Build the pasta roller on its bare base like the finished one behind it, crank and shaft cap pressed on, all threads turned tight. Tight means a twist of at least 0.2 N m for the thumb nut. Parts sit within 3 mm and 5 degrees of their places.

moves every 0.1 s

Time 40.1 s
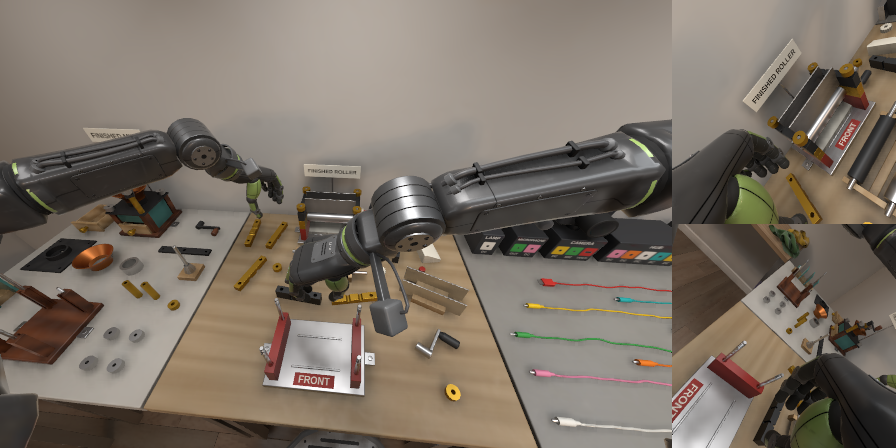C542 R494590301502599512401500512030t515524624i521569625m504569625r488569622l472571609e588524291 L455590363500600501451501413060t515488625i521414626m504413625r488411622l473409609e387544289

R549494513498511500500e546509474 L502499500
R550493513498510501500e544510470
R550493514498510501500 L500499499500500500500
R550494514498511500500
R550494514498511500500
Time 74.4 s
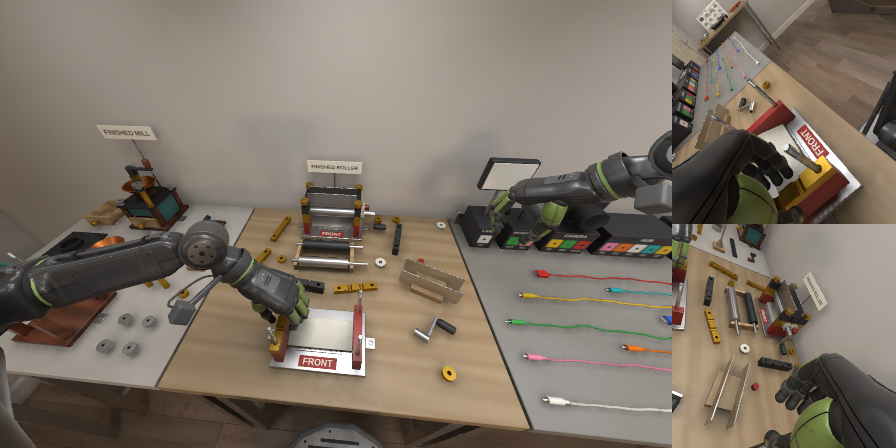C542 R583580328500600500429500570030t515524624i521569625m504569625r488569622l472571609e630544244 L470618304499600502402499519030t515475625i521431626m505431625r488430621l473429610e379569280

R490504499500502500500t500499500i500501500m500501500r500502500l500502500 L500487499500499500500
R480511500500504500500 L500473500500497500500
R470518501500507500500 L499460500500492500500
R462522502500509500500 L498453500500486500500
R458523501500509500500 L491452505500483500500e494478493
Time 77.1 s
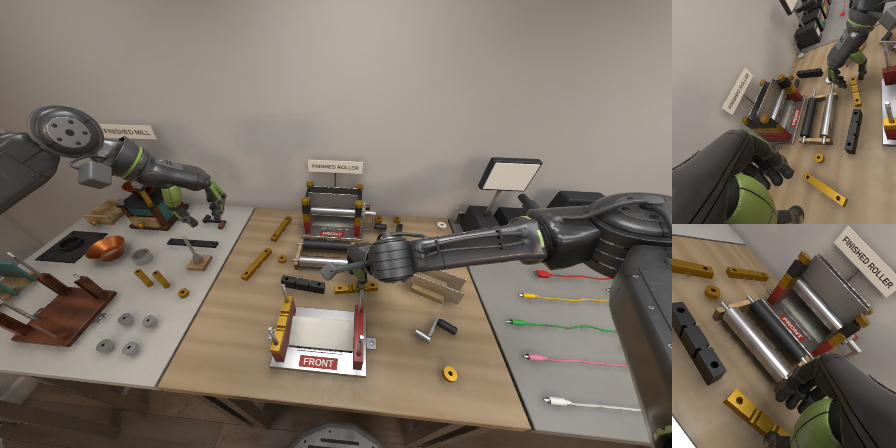C542 R512625332500600500478500597031t515523624i521570625m504570625r488571622l472573609e590552297 L429579340500600501419500441030t515475625i521431626m505431625r488430621l473429610e372555267

hold
hold
R501507500
R501515500
R501517500
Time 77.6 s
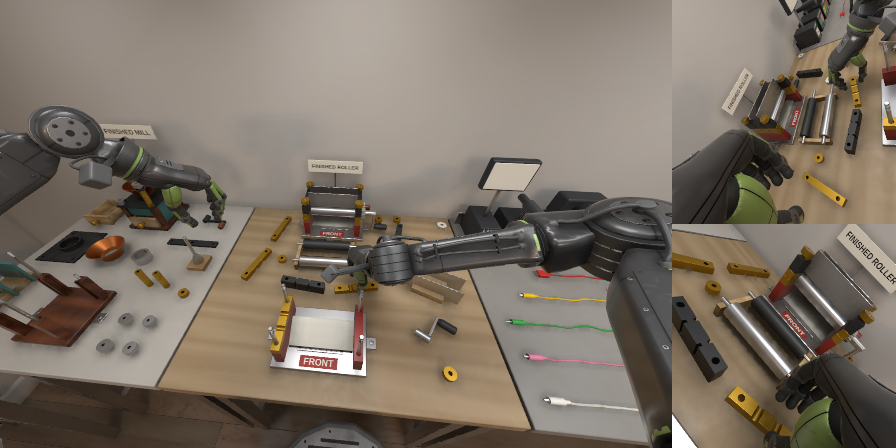C542 R512629333500600500478500597031t515523624i521570625m504570625r488571622l472573609e590554297 L429579340500600501419500441030t515475625i521431626m505431625r488430621l473429610e372555267

R501515500500500499500t500505500i500495500m500495500r500494500l500495500e494507503
R501513499
R501510499i500495500m500495500r500494500l501495500
R500505498t500504500i500494500m500495500r500494499l501494500
Rt500504500i500495500m500495500r500494500l500494500
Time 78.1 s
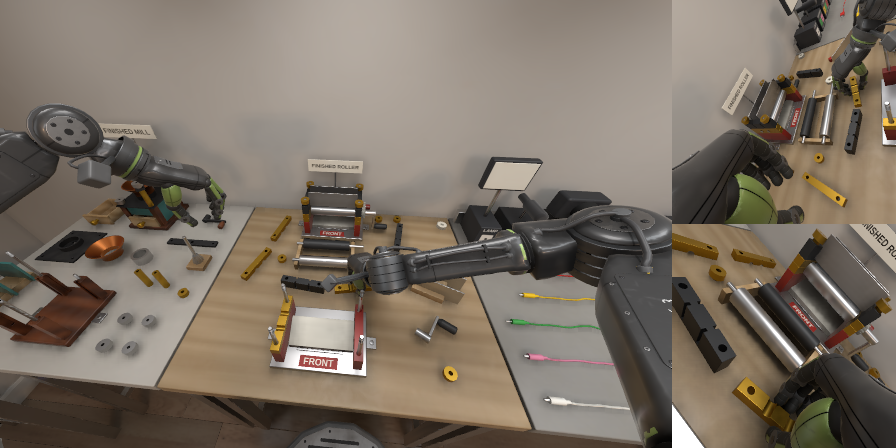C542 R512635333501600500478501597020t515529624i521564626m504564625r488564622l473567609e588558298 L429579340500600501419500441030t515475625i521431626m505431625r488430621l473429610e372555267

R501499499i500494500m500495500r500494500l500495500
Rt500504500i500500499m500495500r500495500l500494500
Rt500499500m500495500r500494500l500494500
Rt500503499i500496499m500499499l500494500
Rt501510497i500492499m500498498r500498499
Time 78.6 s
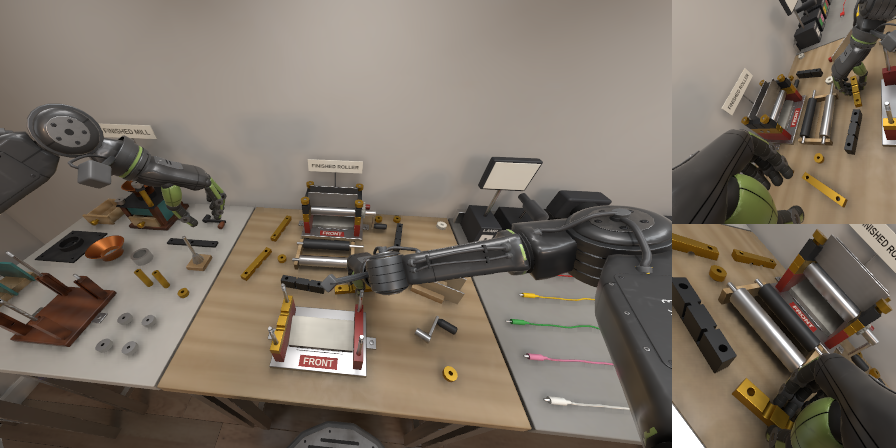C542 R512635333501600500477501597016t515529625i521562625m504559626r487556622l472557610e588558298 L429579340500600501419500441030t515475625i521431626m505431625r488430621l473429610e372555267

Rt501518495i500489498m500498498r500497499
R501498499t502519494m500497499
R501490499500499500500t501519494i499490497m500496499r500498499
R501481500500497500500r501497499
R500473500501493500500i499488496
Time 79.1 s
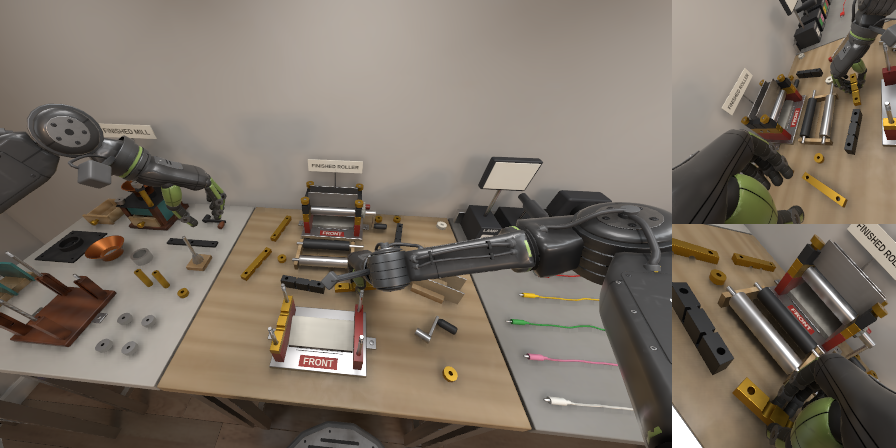C542 R512631333501600499476501597013t516532624i521561626m504559625r487556622l472556609e589555298 L429579340500600501419500441030t515475625i521431626m505431625r488430621l473429610e372555267

R500468500501488499500e508475495
R501466499500484499500e508470493
R501464499500482499500
R501464499500482499500
R501463499500482500500
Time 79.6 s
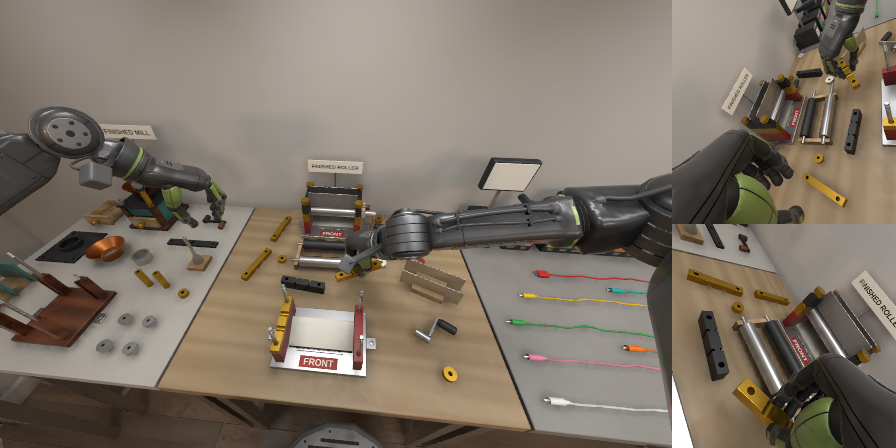C542 R512614333503600501449501586013t516531624i521560626m504558625r488556622l472556609e595542293 L429580340500600501419500441030t515475625i521431626m505431625r488430621l473429610e371555267

R501464499500482500500
R500465498500482499500
R500468495500482499500
R501472492500482500500e505488492
R501478487500482499500
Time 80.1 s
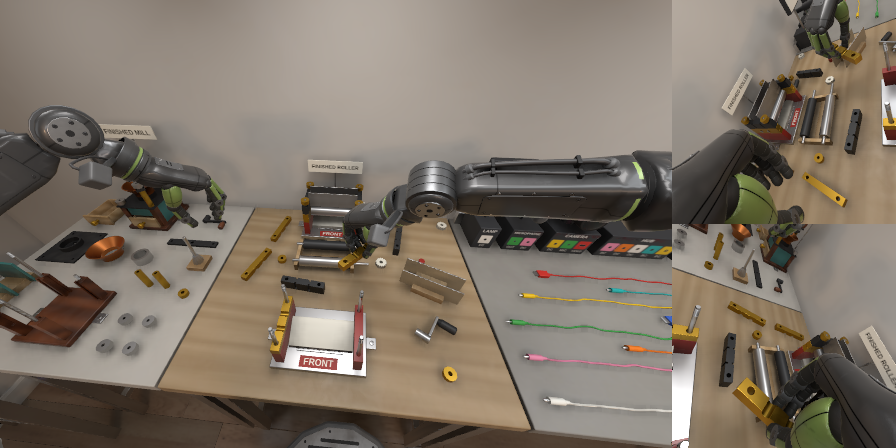C542 R512597332503600501423502564013t516531624i521560626m504558625r488556622l472556609e599532288 L429580340500600501419500441030t515475625i521431626m505431625r488430621l473429610e372555267

R500482483500482499500t500517495
R500488478500482499500
R500493475500482499500
R500498470499482499500
R500501467499482500500
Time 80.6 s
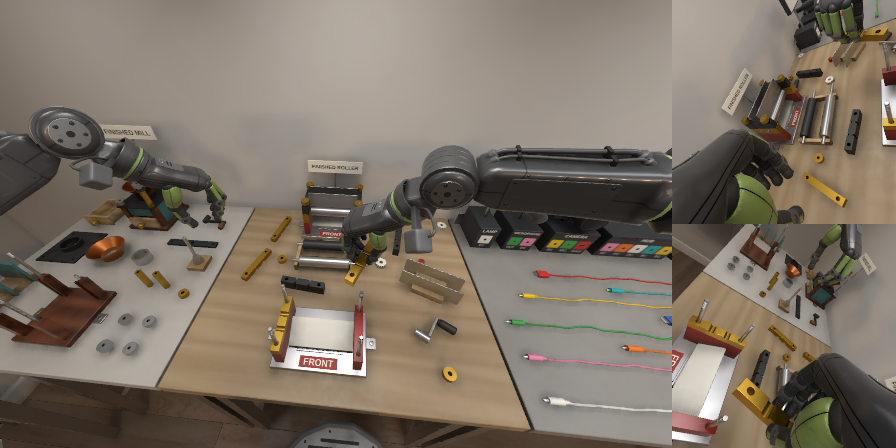C542 R511591320504600502406503534013t515531625i521560626m504558625r488556622l472556609e603534285 L429580340500600501419500441030t515475625i521431626m505431625r488430621l473429610e371555267

R500504465500482500500e505506497
R499505465500483499500e504504498
R499504467500484499500e502505500
R499505470500485500500e502506500
R500508479500489500500
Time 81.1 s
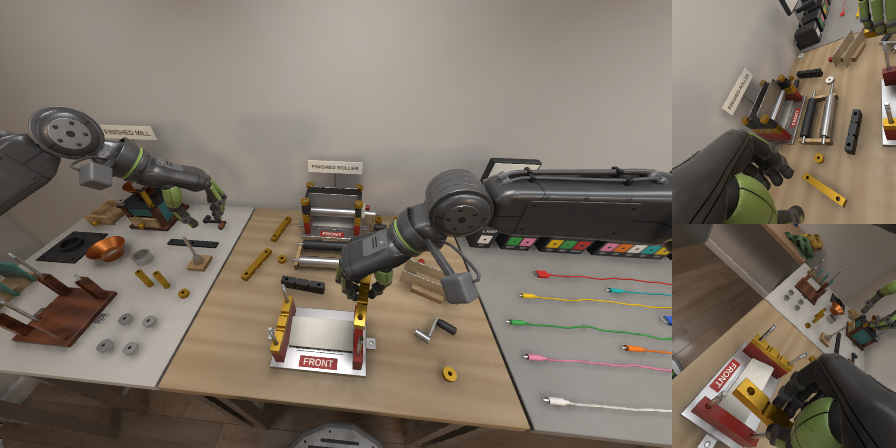C542 R510594302504600504400504502013t515531625i521560626m504558625r488556622l472556609e605537284 L429580340500600501419500441030t515475625i521431626m505431625r488430621l473429610e371555267

R501511488499494500500
R501507494t499517494m501497499
hold
hold
hold
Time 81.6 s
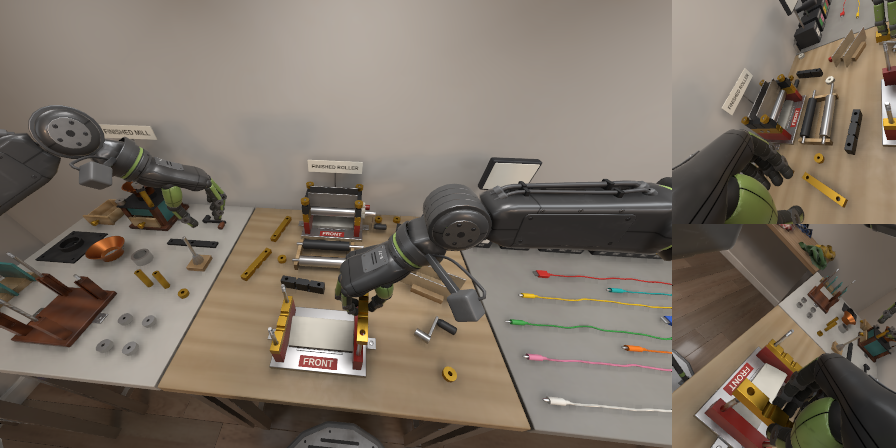C542 R510598299504600503400504497013t515531624i521560626m504559626r488556622l472556609e605539284 L429580340500600501419500441030t515475625i521431626m505431625r488430621l473429610e371555267

R501499499500499500500
R500500499500498501500
R500501499500498502500
R500502499
R500503499
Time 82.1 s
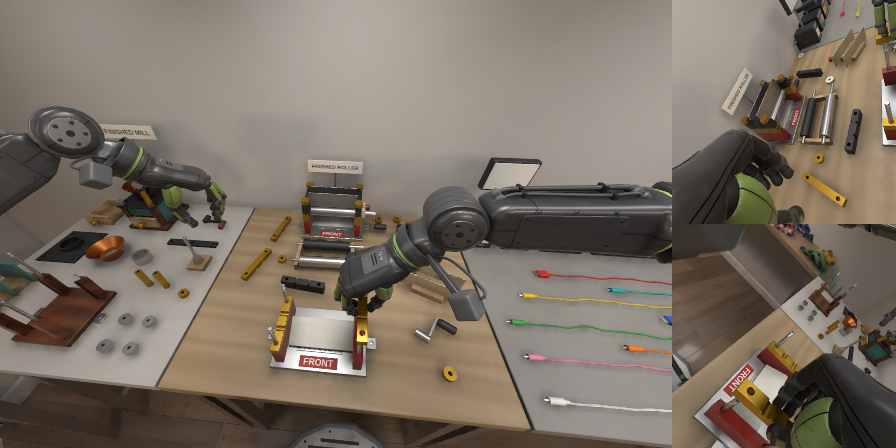C542 R510599299502600503400502494013t515531624i521560626m504559626r488556622l472556609e606540285 L429580340500600501419500441030t515475625i521431626m505431625r488430621l473429610e371555267

R501504498
R501504498
R501503499
R501503499
R501504499t499517495i500487495m500497499r500496498
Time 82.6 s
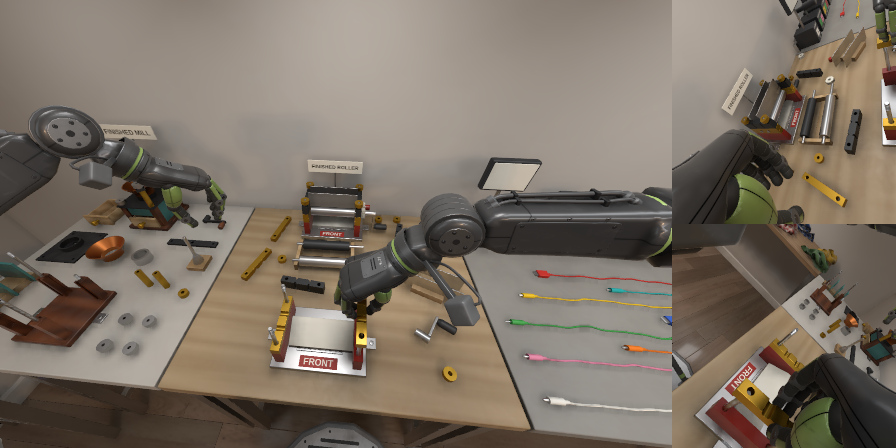C542 R510602299502600503400502494013t515531624i521560626m504559626r488556622l472556609e606542285 L429580340500600501419500441030t515475625i521431626m505431625r488430621l473429610e371555267

R500504498
R500503499
R501503499
R501504498
R502504498500500501500
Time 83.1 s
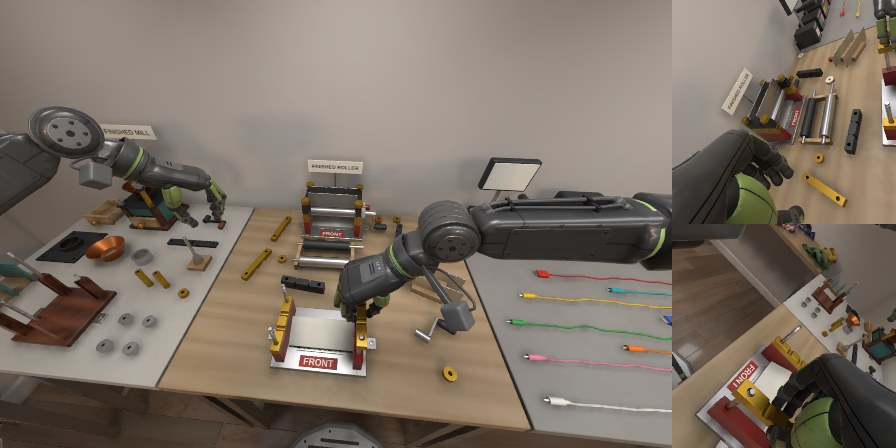C542 R509604299502600503400502494013t515530625i522559625m504558625r487555622l472556609e605543286 L429580340500600501419500441030t515475625i521431626m505431625r488430621l473429610e372555267

R502504499499500501500
R501498499500500499500t500518494i499489496m500499499r500498499
hold
hold
R501499498
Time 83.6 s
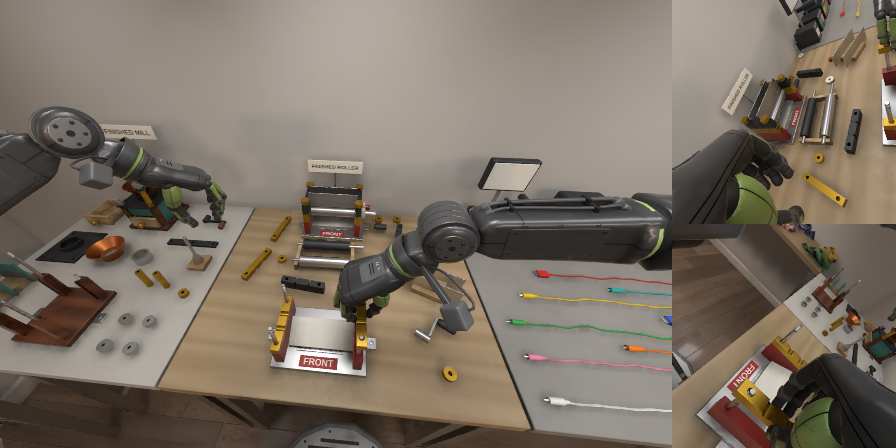C542 R509604299502600503400502495013t515530625i522559625m504558625r487556622l472556609e605543286 L429580340500600501419500441030t515475625i521431626m505431625r488430621l473429610e372555267

hold
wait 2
R502499499
R501499500
R499499500
hold
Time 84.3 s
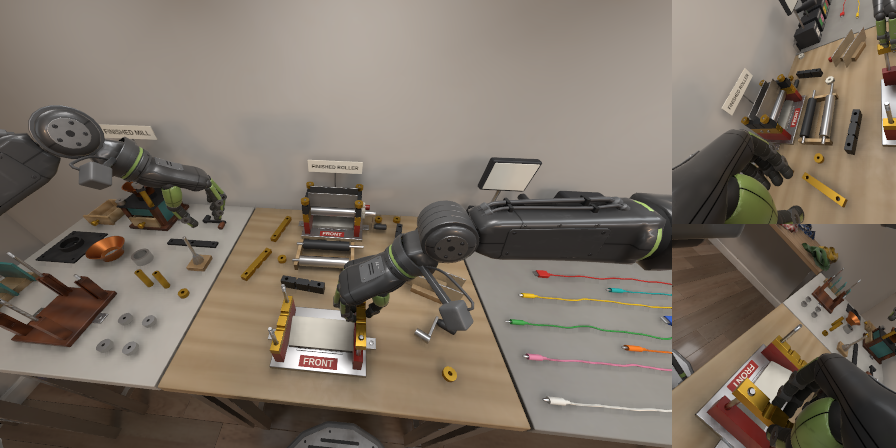C542 R509604299502600503400502495013t515530624i522559626m504559625r487555622l472556609e605543286 L429579340500600501419500441030t515475625i521431626m505431625r488430621l473429610e371555267

R499498499
R500498498
R502498497
R504499497
hold
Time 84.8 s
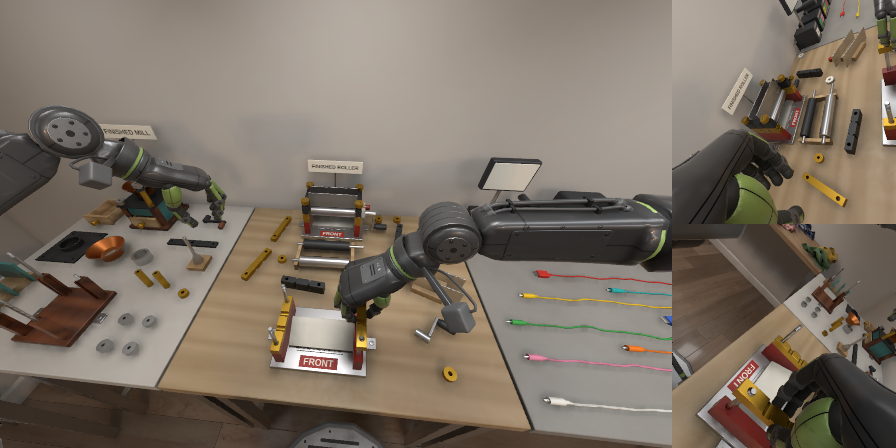C542 R510604299502600503400502495013t515531624i522560626m504559625r487556622l472556609e606543285 L429580340500600501419500441030t515475625i521431626m505431625r488430621l473429610e372555267

R501499498
R499499497
R498498497
R499498498
R500499499t501517495i499487495m500499500r501497499
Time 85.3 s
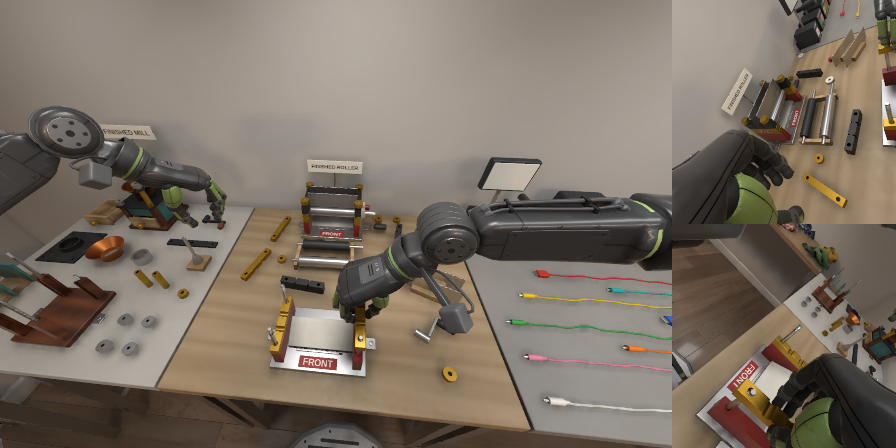C542 R509605299502600503400502495013t515531624i522559626m504559625r487555622l472556609e605543286 L429580340500600501419500441030t515475625i521431626m505431625r488430621l473429610e371555267

R501501500499500501500
R501502501
R501503501499501501500t501518494r501498499
R501502500
hold
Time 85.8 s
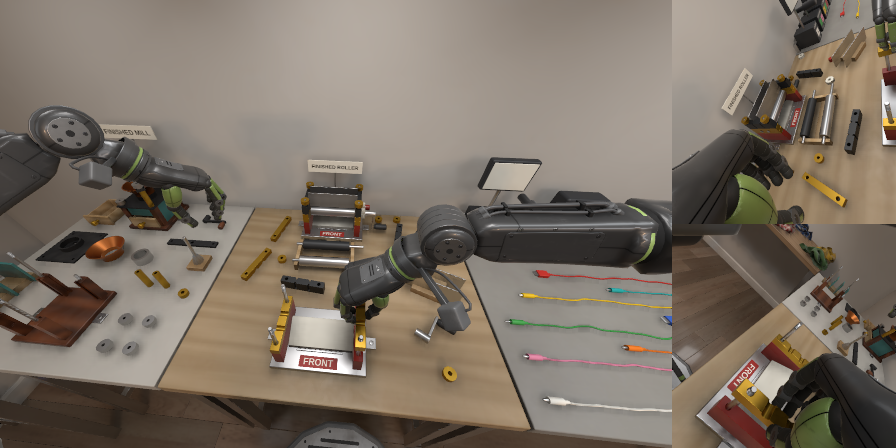C542 R509606299501600502400501496013t515531624i522559625m504559625r488556622l472556609e605545286 L429580340500600501419500441030t515475625i521431626m505431625r488430621l473429610e371555267

R501499499
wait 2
R501507499
R501515499
R501519499
R501520499
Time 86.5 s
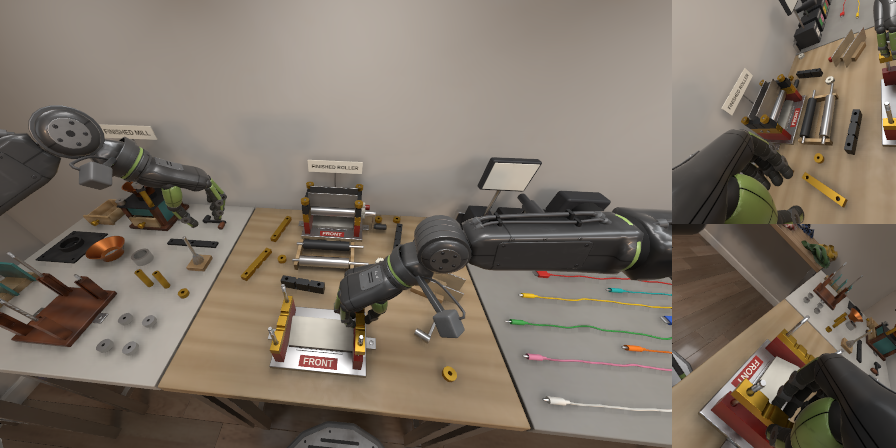C542 R509612299501600502400501496013t515531624i522559625m504559625r488556622l472556609e605548287 L429580340500600501419500441030t515475625i521431626m505431625r488430621l473429610e371555267

R500517499e497506503
R501512499
R501507499500500500500t500517495r500499499
R501505499t500513497i499491497r500499500
R500503499t500504499i499497499r500499500
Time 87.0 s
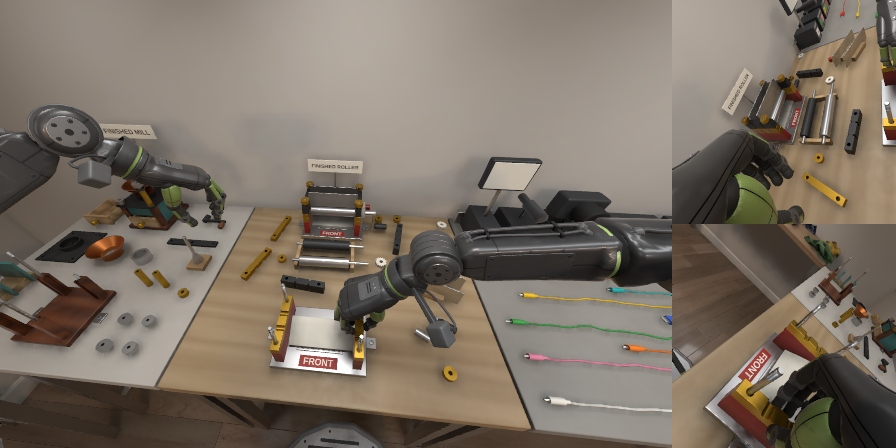C542 R509619299501600502400501496013t515530625i522559625m504559625r488556621l472556609e605551288 L429579340500600501419500441030t515475625i521431626m505431625r488430621l473429610e372555267

Rt500499500i500501500m500501500r500501500l500501500
Rt500497500i500503500m500504500r500503500l500504500
Rt500496500i501505500m500506500r500506500l500506500
Rt500493500i500510500m500509500r500510500l500514500
Rt500496500i500507500r500510500l500510500
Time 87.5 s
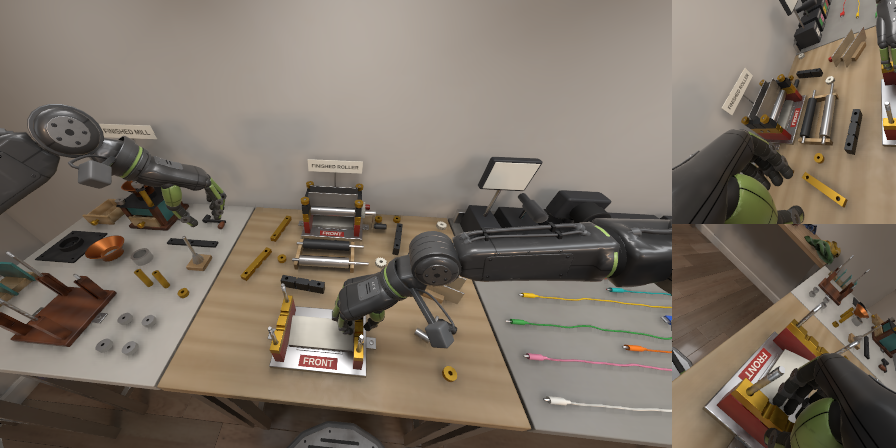C542 R509619299501600502400501496024t515525625i522565626m504565625r488562622l472563610e604551288 L429579340500600501419500441030t515475625i521431626m505431625r488430621l473429610e372555267

Rt500499500i499504500l500509500
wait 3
Rt500501500
hold
hold
R501488499500501500500t500494500i500506500m500507500r500507500l500507500
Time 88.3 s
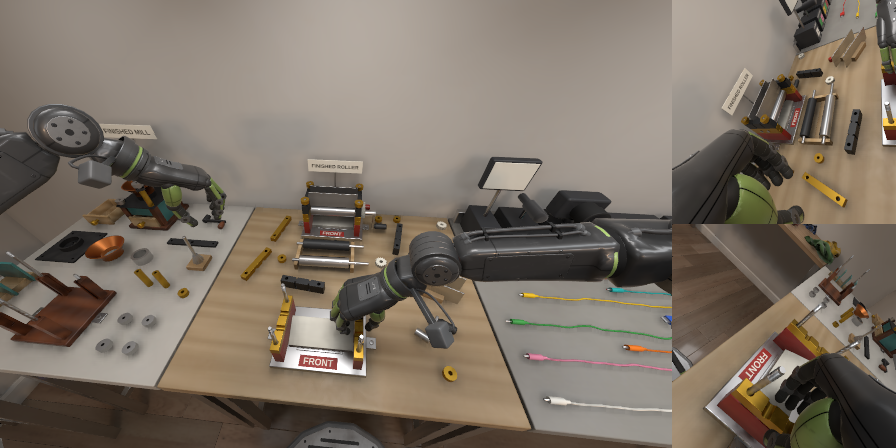C542 R509619299501600502400501496029t515525625i521569625m504569625r488569622l472571610e604551288 L429579340500600501419500441030t515475625i521431626m505431625r488430621l473429610e372555267

R501477499500504501500
R501468499500509501500
R501464499500514500500
R500462501500518500500e502472493
R499464503499518500500e499472494
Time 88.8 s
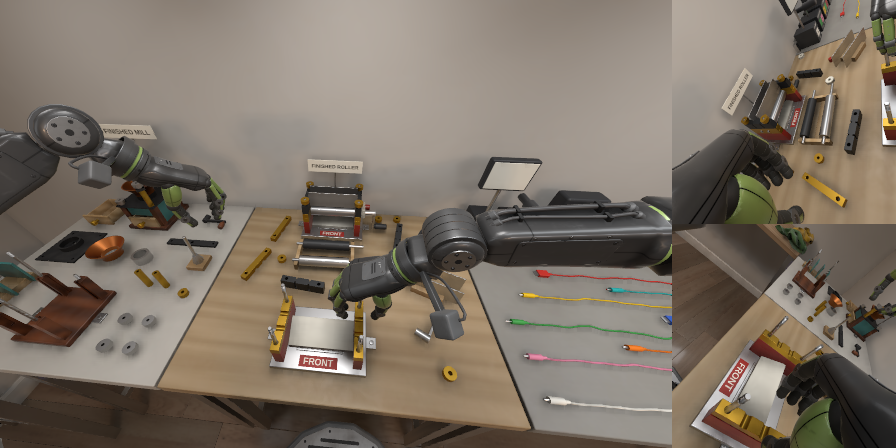C542 R509603300501600501401500516041t515519625i521575626m504576625r488576622l472578610e606541284 L429579340500600501419500441030t515475625i521431626m505431625r488430621l473429610e371555267

R497470509500518500500
R494477515500518500500
R491484523500518501500
R489491528500518501500
R488496533500518500500
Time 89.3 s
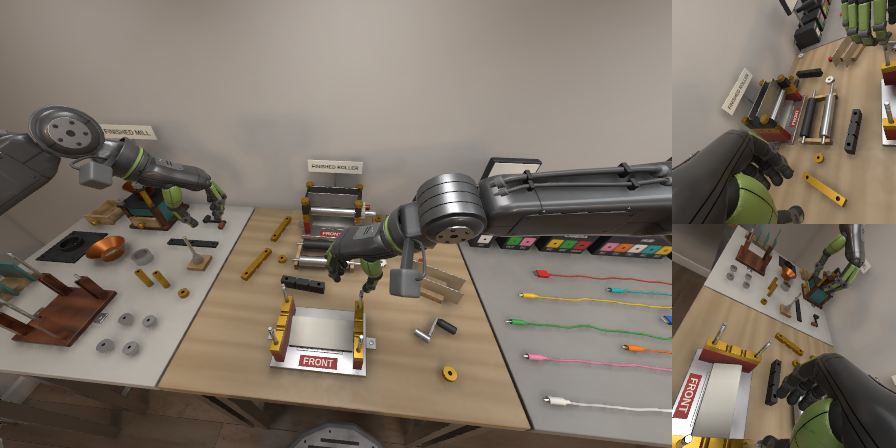C542 R505592311501600501413500549041t515519625i521575626m504576625r488576622l472578610e601532286 L429580340500600501419500441030t515475625i521431626m505431625r488430621l473429610e371555267

R487498535500518500500e478492514
R487499535500518501500
R487500535501518501500
R488504533501518500500
R489506531500518500500
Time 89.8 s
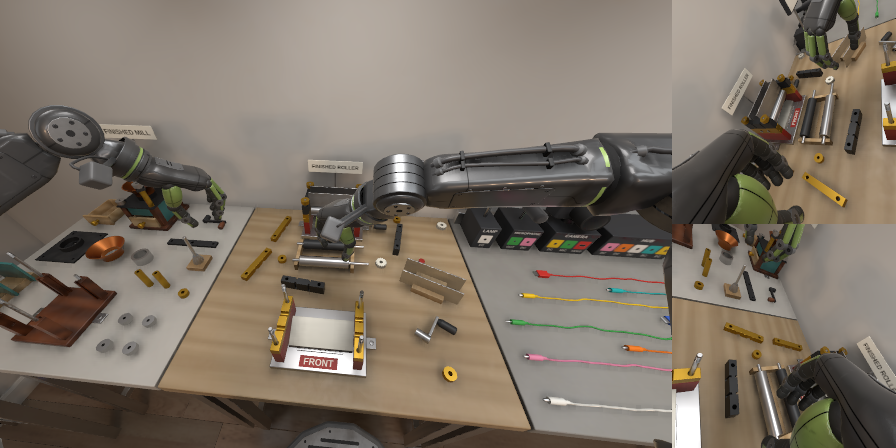C542 R497593330501600500434500575041t515519625i521575626m504576625r488576622l472578610e588530294 L429580340500600501419500441030t515475625i521431626m505431625r488430621l473429610e372555267

R490510528500518500500
R491515525501518501500e473504512
R492521522501518501500
R493524519501518500500
R495530516500518500500
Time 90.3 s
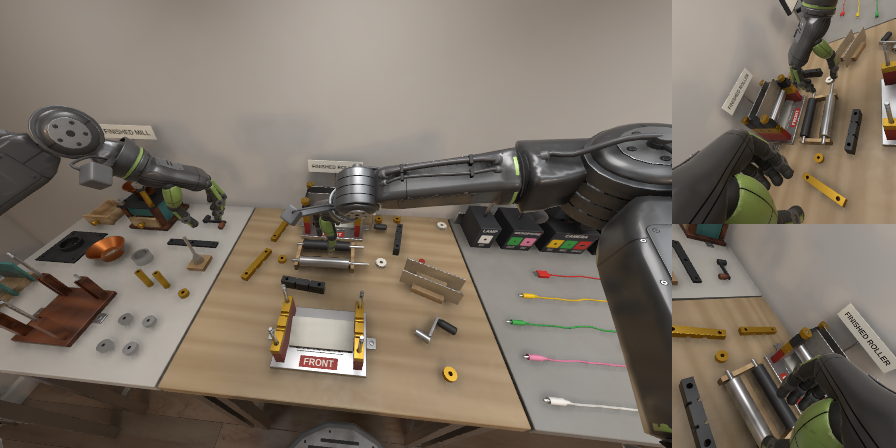C542 R492603344500600500464500593041t515519625i521575626m504576625r488576622l472578610e574534301 L429580340500600501419500441030t515475625i521431626m505431625r488430621l473429610e372555267

R495533514500518500500
R496533511501517500500
R497531510501516501500e477519507
R498524507500513501500
R499515504500508500500
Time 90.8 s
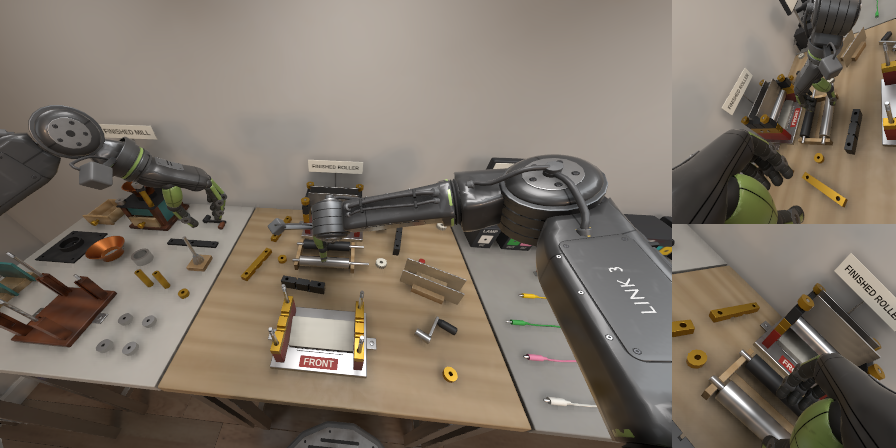C542 R490620351500600499494501600041t515519625i521575626m504576625r488576622l472578610e562545305 L429580340500600501419500441030t515475625i521431626m505431625r488430621l473429610e372555267

R500508502501504500500
R501502500
hold
hold
hold
hold
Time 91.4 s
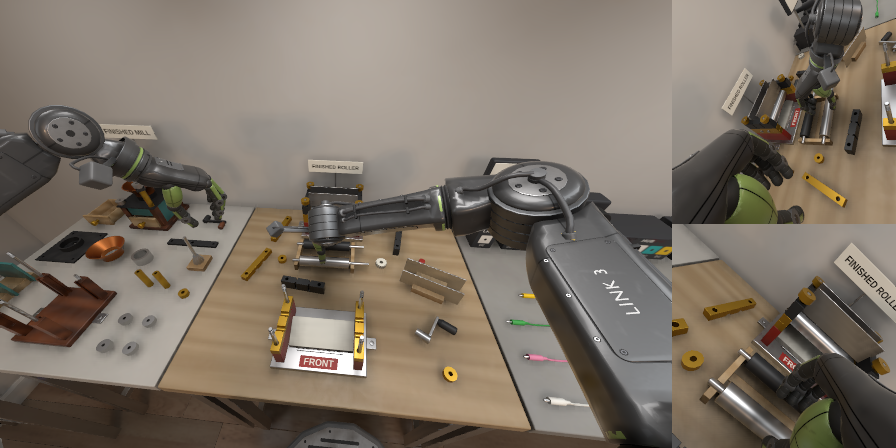C542 R489622352500600500497500600041t515519625i521575626m504576625r488576622l472578610e560546305 L429580340500600501419500441030t515475625i521431626m505431625r488430621l473429610e372555267

R501506499
R501514499
R501516499
R501514499t500508500i500495500m500495500r500495500l500496500
R501512499
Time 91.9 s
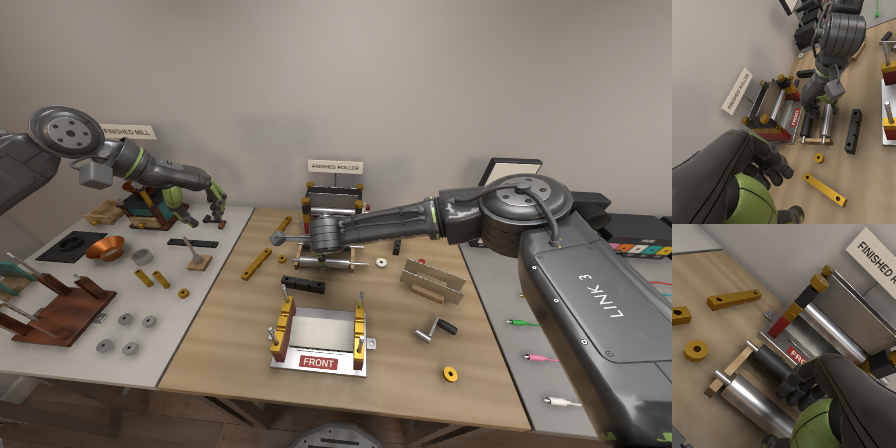C542 R489630351500600500497500600036t515522625i521573626m504573625r488573622l472576610e559551306 L429580340500600501419500441030t515475625i521431626m505431625r488430621l473429610e372555267

R501510499500500500500i500494500m500495500r500495500
R501505499t500506500i500494500m500495500r500495500l501496500
Rt500501500i500494500m500495500r500495500l501496500
Ri500499500m500495500r500495500l500496500
Rm500495500r500495500l500495500
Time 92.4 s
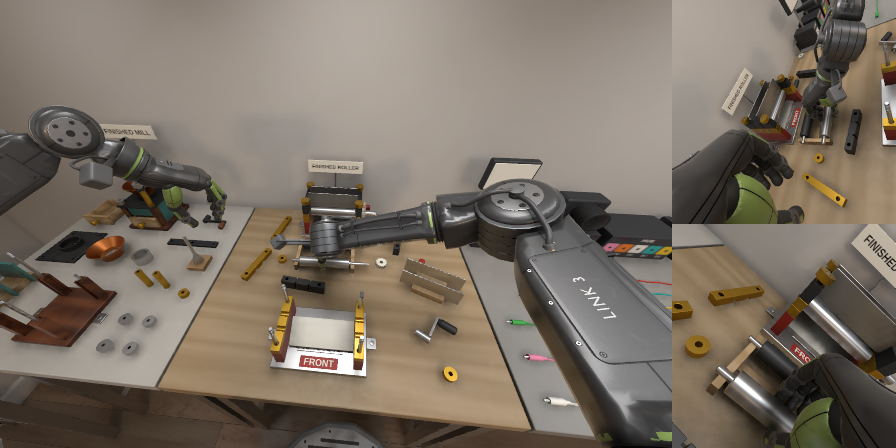C542 R489632352500600500497500600027t515525625i521568626m504567626r488566622l472570610e559553306 L429580340500600501419500441030t515475625i521431626m505431625r488430621l473429610e372555267

Rt500508498i500495499m500499499r500494500l500492500
Rt501518495i499489497m500497498
Rt502527491i499485496m500495497r500496499
Rt502528490i499484495m500493497r500495498
R501498499r500494498
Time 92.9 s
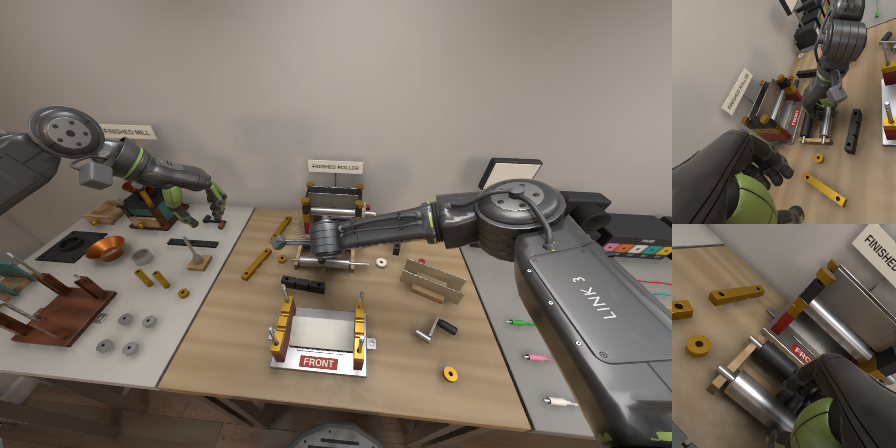C542 R489632352500600500497500600024t515528624i521567626m504566625r487564622l473563610e559553306 L429580340500600501419500441030t515475625i521431626m505431625r488430621l473429610e372555267

R501489499t502526491e497491500
R501479499
R500470493500500500500
R501465484498500500500
R501463473496500500500
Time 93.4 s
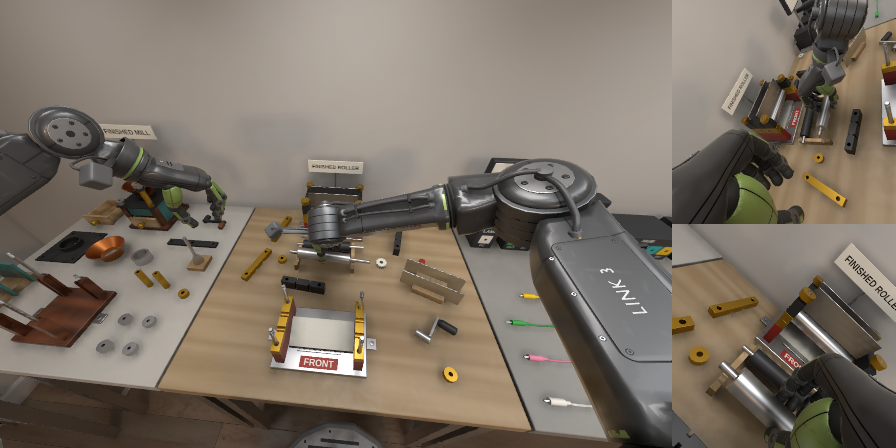C542 R489619347500600498497502600024t516528625i520567626m504566625r487562622l473563610e561545305 L429580340500600501419500441030t515475625i521431626m505431625r488430621l473429610e372555266

R501464464495500500500e508476495
R501465460495500501500e506475494
R500464460494500501500e506476493
R501464460494500500500e505477493
R501465459494500500500e503477492
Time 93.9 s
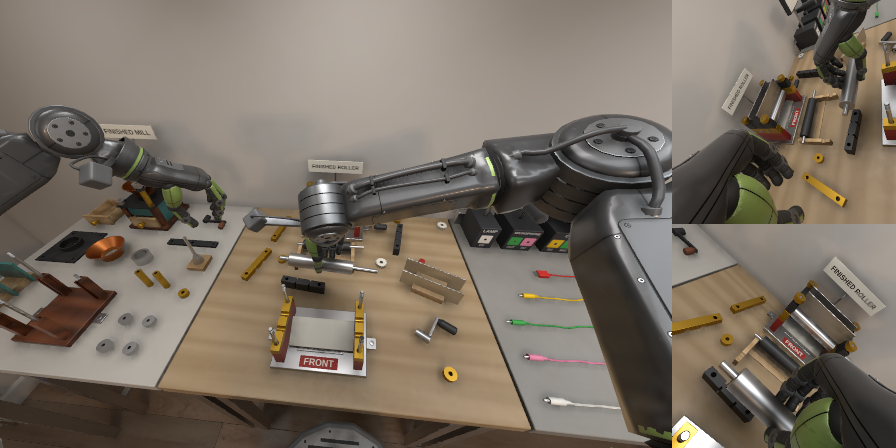C542 R489600325499599488497512599024t516528625i520567626m504566625r487562622l473563610e566532302 L429580340500600501419500441030t515475625i521431626m505431625r488430621l473429610e372555267

R501471457494501500500
R501480454493501500500t500526491m500494498
R501496454493500500500
R501514456493500501500
R500529466494500501500e491513506
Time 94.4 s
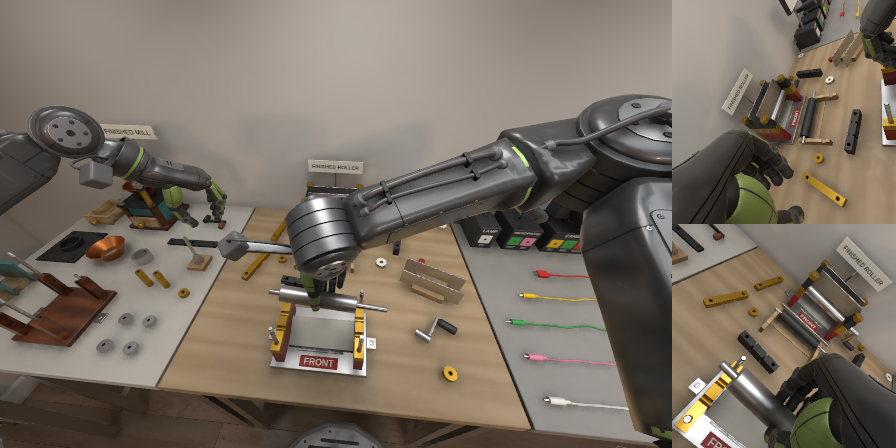C542 R489598302498597476498524597024t516528625i520567626m504566625r487562622l473563610e566527300 L429579340500600501419500441030t515475625i521431626m505431625r488430621l473429610e372555267

R501536478496500500500e489516507
R501531489
R501522495
R501510498
R501502499
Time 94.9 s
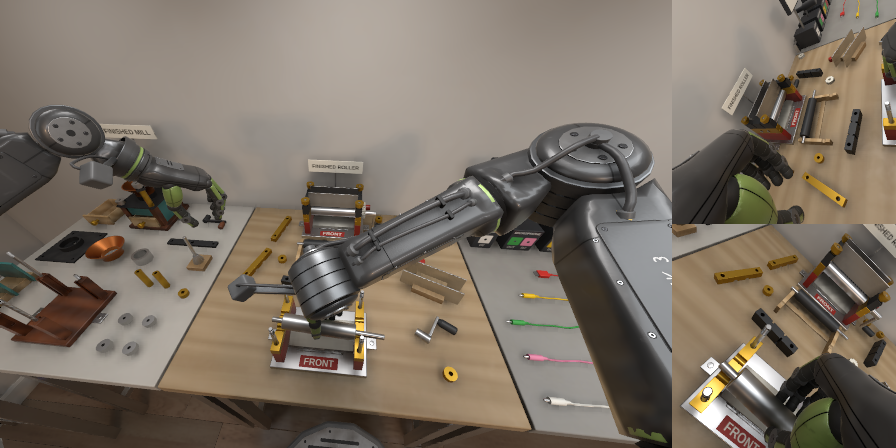C542 R489611297498597474498526597024t516528625i520567626m504566625r487562622l473563610e563534303 L429579340500600501419500441030t515475625i521431626m505431625r488430621l473429610e372555267

hold
hold
hold
R501500499500499499500t499526491
R501502499500498498500
R500503499500498497500
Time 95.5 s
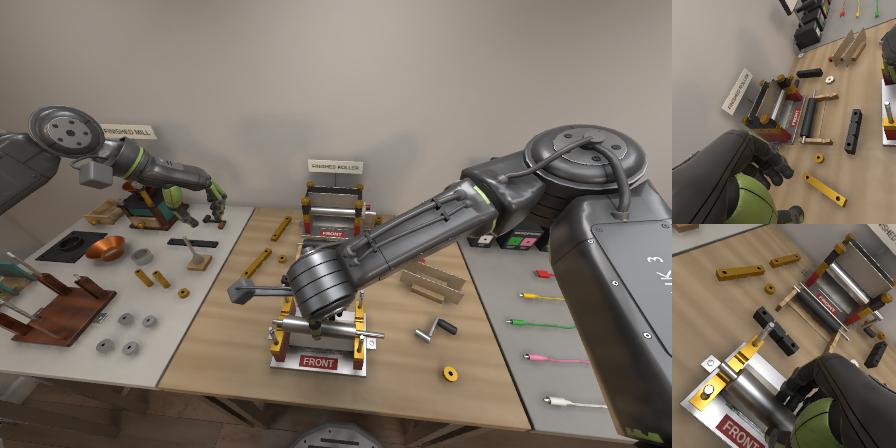C542 R489613297501597474497526596024t515528624i520567626m504566625r487562622l473563610e562535303 L429579340500600501419500441030t515475625i521431626m505431625r488430621l473429610e372555267

R500503500500498497500
R501503500500498498500
R501503499500498498500
R501502499
R501503499
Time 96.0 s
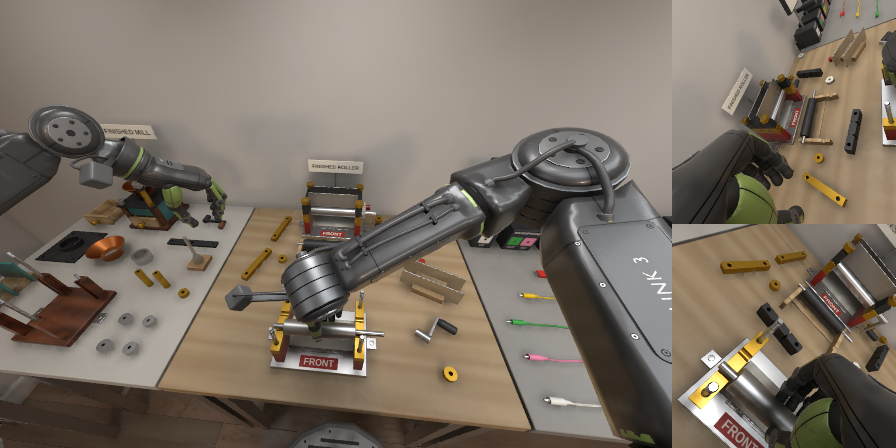C542 R490615298505596474495526596024t515528624i520567626m504566625r487562622l473563610e559536304 L429579340500600501419500441030t515475625i521431626m505431625r488430621l473429610e372555267

R501503499
R501503499
R500503499
R500503499
R501501499
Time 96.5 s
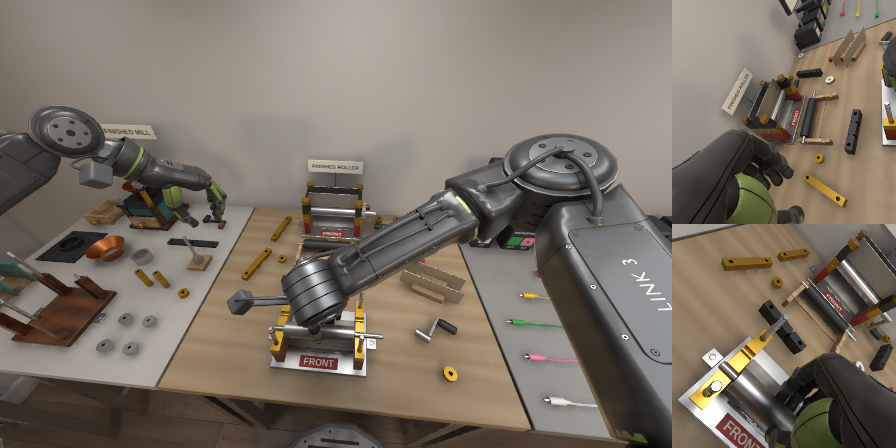C542 R489618298505596474495526596024t515528624i520567626m504566625r487562622l473563610e559538304 L429579340500600501419500441030t515475625i521431626m505431625r488430621l473429610e372555267

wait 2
Rt499522493i500486496m501495499
R501500499t499509498i500494499m500498500r500498499
Rt500499500i500501500m500501500r500501500l500501500
R501499499t500497500i500503500m500503500r500503500l500503500
Rt500496500i500505500m500505500r500505500l500505500
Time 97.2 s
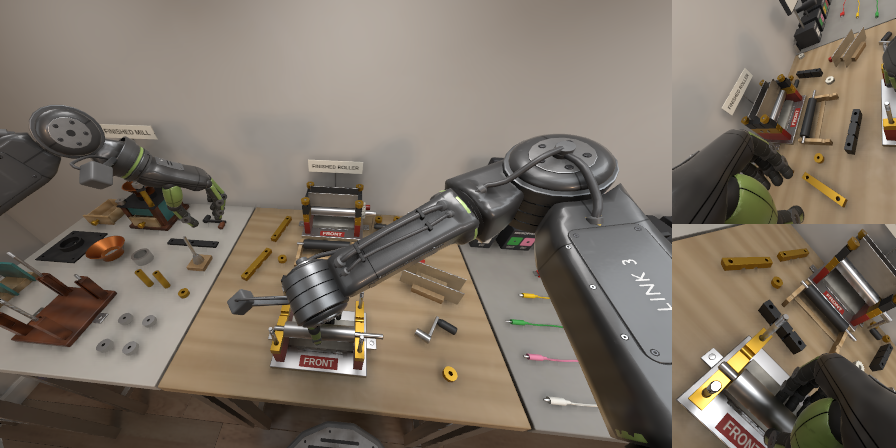C542 R489618298505596474495526596028t515525625i520569626m504567625r487564622l473564610e559538304 L429579340500600501419500441030t515475625i521431626m505431625r488430621l473429610e372555267

Rt500492500i500507500m500508500r500512500l500513500
Rt500494500i500504500m500505500r500510500l500511500
Rt500497500
hold
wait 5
R501498499
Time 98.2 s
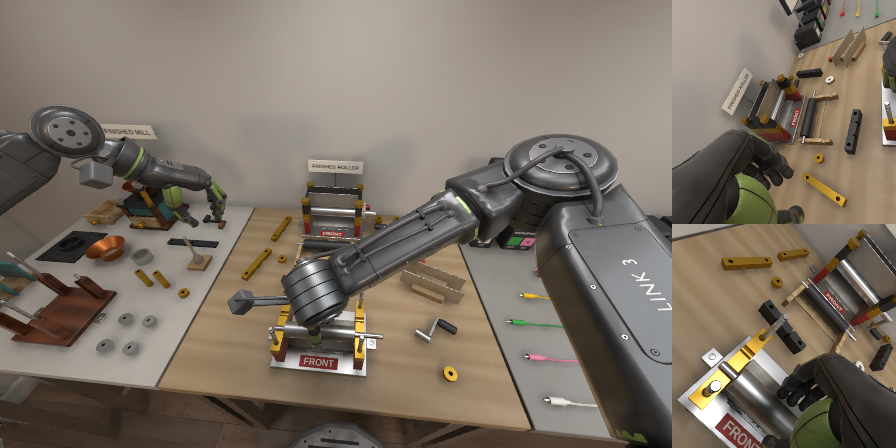C542 R489618298505596474495526596040t515519625i520575626m504574625r487575622l473576610e559538304 L429579340500600501419500441030t515475625i521431626m505431625r488430621l473429610e372555267

R501490501
R501480505t500499500i501501500m500501500r501501500l500501500
R501478517501500500500
R502484530503500501500r500501500e509492497
R502494540504500501500m500501500e507498499
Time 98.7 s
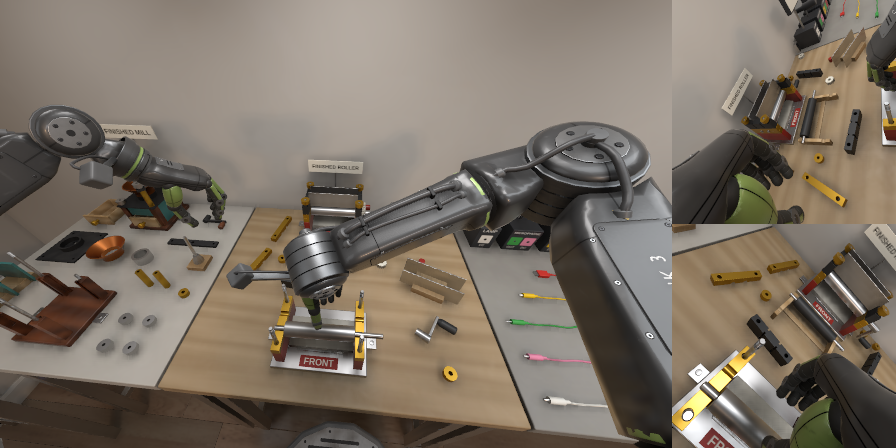C542 R490610306504597476495524597041t515519625i521575626m504575625r488576622l472577610e562534303 L429579340500600501419500441030t515475625i521431626m505431625r488430621l473429610e372555267

R502504547505501501500e503505501
R502509550506501501500
R502510550507500501500
R502510549507500501500
R502510549506501501500e496512503
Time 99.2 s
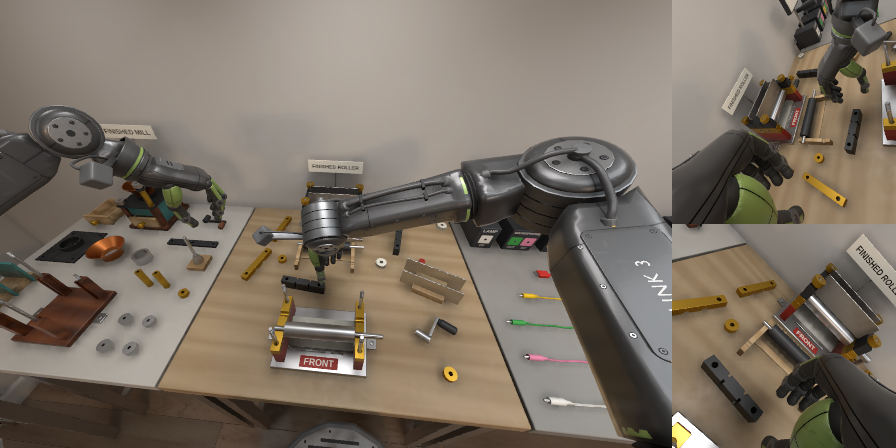C542 R490615333503599486495514599042t515519625i521575626m504575625r487576622l472577610e563539304 L429580340500600501419500441030t515475625i521431626m505431625r488430621l473429610e372555267

R502510549506501502500e493512503
R501509549507500502500e489515504
R501509548507500501500e487517504
R501509545506501501500e486517503
R501507535505501501500
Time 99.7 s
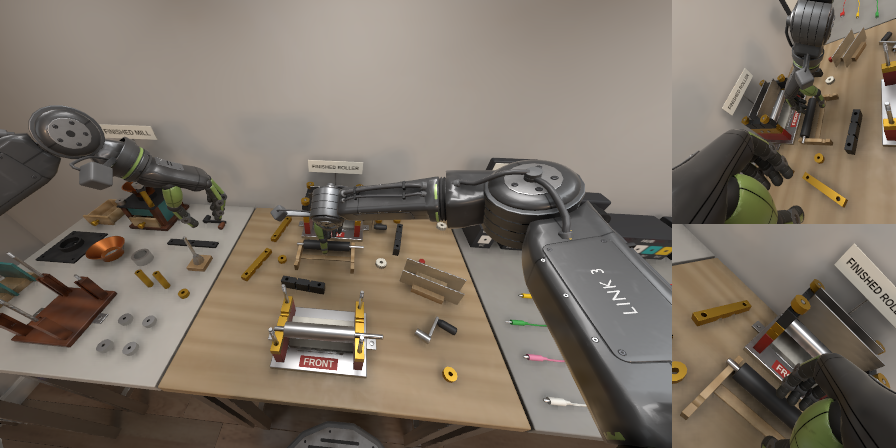C542 R491621361501600496496504600042t515519625i521575626m504575625r487576622l472577610e558547305 L429580340500600501419500441030t515475625i521431626m505431625r488430621l473429610e372555267

R501504524504500501500
R500502512
R501500503
hold
hold
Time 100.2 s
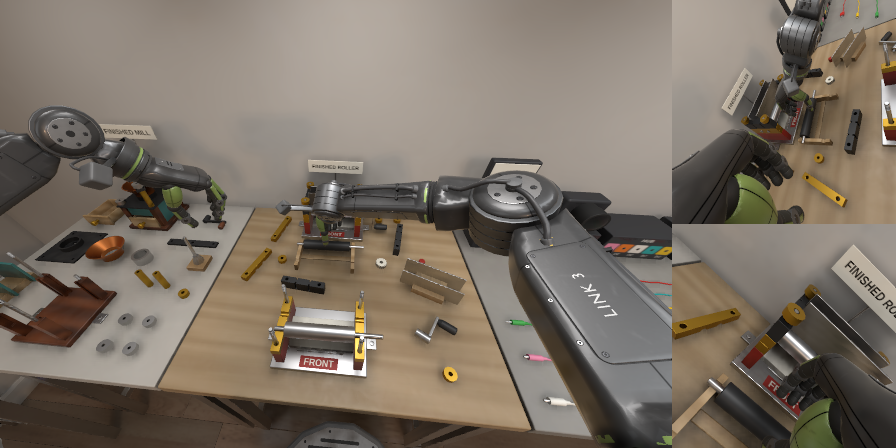C542 R491622368500600499496501600042t515519625i521575626m504575625r487576622l472577610e556550306 L429580340500600501419500441030t515475625i521431626m505431625r488430621l473429610e372555267

R500507498
R501514498
R501516498
R501515498t500506500i500493500m500495500r500495500l500497500
R500513498501500500500
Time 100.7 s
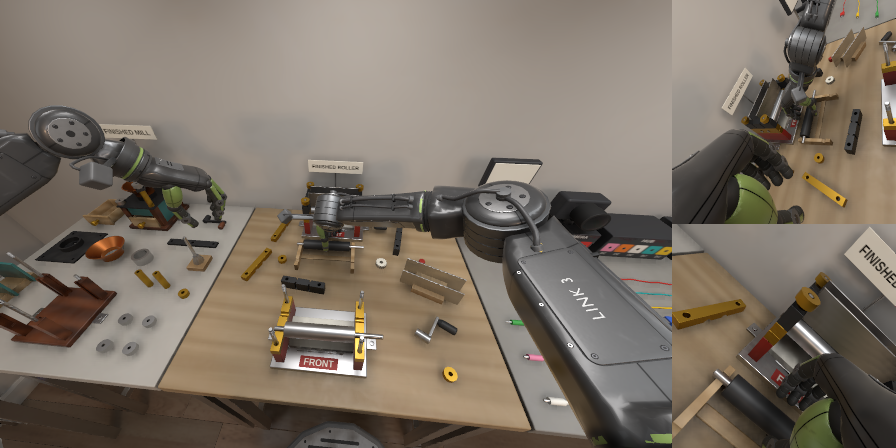C542 R491629368500600499496501600040t515519625i521574626m504575625r487575622l472577610e555554306 L429580340500600501419500441030t515475625i521431626m505431625r488430621l473429610e372555267

R500509499t500506500i500493500m500495500r500495500l500497500
R501505499t500505500i500493500m500495500r500495500l500496500
Rt500505500i500493500m500495500r500495500
Rt500500499i500498500m500495500r500495500l500496500
Ri499499499m500495500r500495500l500495500
